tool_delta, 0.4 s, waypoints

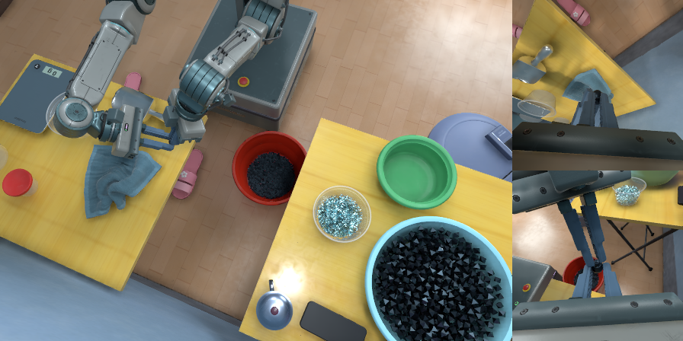R -237 768 328, 80 60 -2, -3 1 -100, 16. L -217 749 331, -47 87 -15, 32 0 -95, 7. Camera 919, -3 95 31, 100 3 0

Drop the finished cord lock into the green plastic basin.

R504500498500503499484 L500500501500502500498
